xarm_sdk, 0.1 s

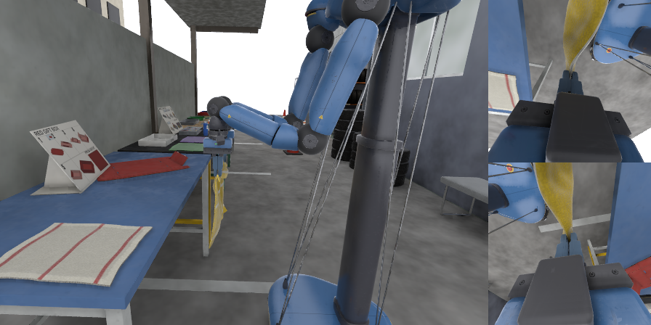R 472 -109 957, 0 0 -100, 100 0 0, 6. L 470 85 957, 0 0 -100, -100 -1 0, 4. Base. Camera 374 966 1232, 1 -97 -26, -100 -1 3
right.set_servo_cartesian([471.6, -108.5, 957.3, -180.0, 0.2, 90.2])
right.set_gripper_position(58)
left.set_servo_cartesian([470.4, 85.5, 956.6, -179.9, -0.1, -89.5])
left.set_gripper_position(39)
base.move(0.0, 0.0, 0.0)

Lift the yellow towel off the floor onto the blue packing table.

right.set_servo_cartesian([471.8, -108.5, 979.0, -180.0, 0.2, 90.1])
left.set_servo_cartesian([470.6, 85.5, 978.3, -179.9, 0.0, -89.5])
left.set_gripper_position(0)
